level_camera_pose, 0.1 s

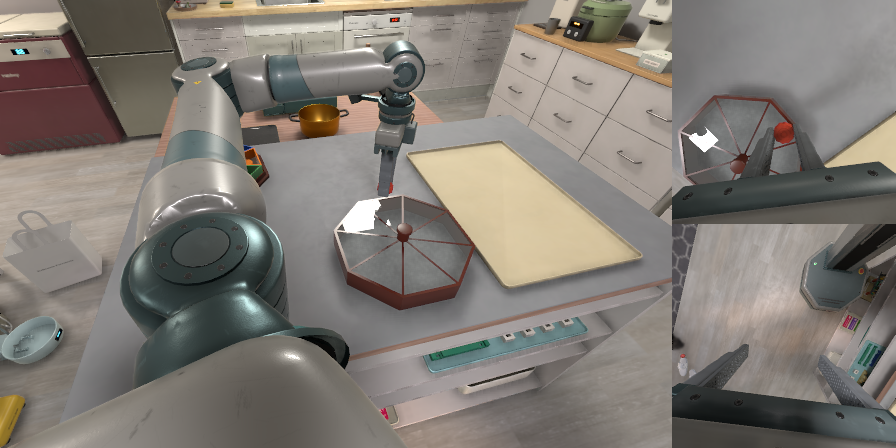R 524 240 -251, 0 100 0, -47 0 88, 128. L 115 440 581, 0 100 0, 32 0 95, 35. Base. Head 62 44. Camera 534, 0 70 72, 100 0 0
R631560187500600500453500588128 L529610395500600500532500595035 B500500500 E500500

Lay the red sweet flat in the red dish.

L507610399500600500533500594033
